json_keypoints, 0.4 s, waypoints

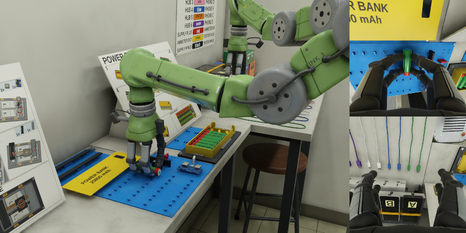R 328 -514 144, 0 0 -100, 0 100 0, 126, tips 18 -74 147, 18 74 147, -18 74 147, -18 -75 146. L 436 70 21, -2 -17 -99, -11 -98 17, 12, tips 19 12 146, 18 -16 147, -18 -15 146, -18 12 146. Base. Camera 127 829 420, 29 -90 -31, -95 -32 3
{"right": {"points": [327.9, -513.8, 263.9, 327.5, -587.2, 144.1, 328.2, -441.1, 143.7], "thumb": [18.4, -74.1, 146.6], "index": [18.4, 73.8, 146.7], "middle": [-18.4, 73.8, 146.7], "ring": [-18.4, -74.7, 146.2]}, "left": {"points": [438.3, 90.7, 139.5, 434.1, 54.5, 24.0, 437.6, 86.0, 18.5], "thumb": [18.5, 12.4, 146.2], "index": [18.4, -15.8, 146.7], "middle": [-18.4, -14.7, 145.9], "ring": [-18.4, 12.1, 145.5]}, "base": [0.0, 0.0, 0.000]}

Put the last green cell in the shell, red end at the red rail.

{"right": {"points": [327.5, -513.9, 264.0, 327.1, -587.3, 144.3, 327.8, -441.2, 143.8], "thumb": [18.4, -73.8, 146.7], "index": [18.4, 73.6, 146.7], "middle": [-18.4, 73.6, 146.7], "ring": [-18.4, -74.3, 146.3]}, "left": {"points": [427.0, 58.8, 176.7, 426.8, 29.9, 59.8, 422.9, 49.5, 56.7], "thumb": [18.5, 1.2, 141.5], "index": [18.4, 2.4, 139.4], "middle": [-18.4, 0.1, 139.7], "ring": [-18.4, -1.7, 139.2]}, "base": [-0.1, 0.0, 0.000]}
